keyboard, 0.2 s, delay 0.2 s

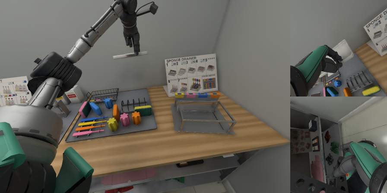R 191 701 -205, -42 9 90, 68 69 25, 96, tips 15 -12 123, 21 106 124, 4 106 125, -13 107 122, -28 104 102. L -55 110 580, 0 100 4, 7 4 -100, 0, tips 16 -42 123, 24 -53 126, 6 -53 125, -10 -42 56, -22 -42 51. Base. Head 32 28. Camera 1283, -5 58 81, 100 8 0

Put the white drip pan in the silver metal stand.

L> d35 f9 s43 i1 e1
